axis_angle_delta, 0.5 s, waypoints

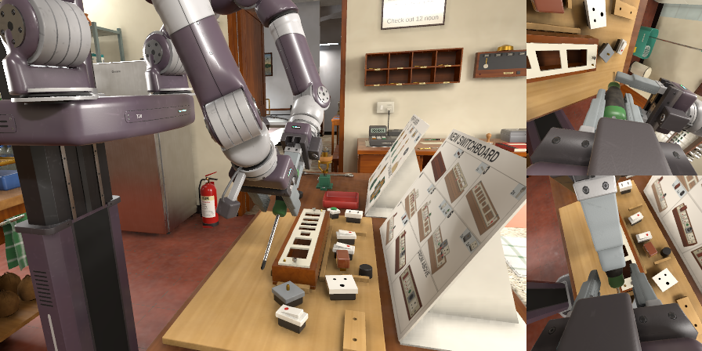R 421 -93 162, 12 65 -75, 98 -18 -1, 50. L 428 -61 185, -12 -70 -70, -1 -71 70, 30. Base. Camera 551 -662 363, -26 93 -24, 96 26 -3

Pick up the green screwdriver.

right position: -1.0 -3.2 2.2; rotation: 0.10 0.91 -0.41 0.9
left position: 0.0 -0.1 0.0; rotation: -0.59 0.39 -0.71 0.2; gripper: 2.0
base: 0.0 0.0 0.0
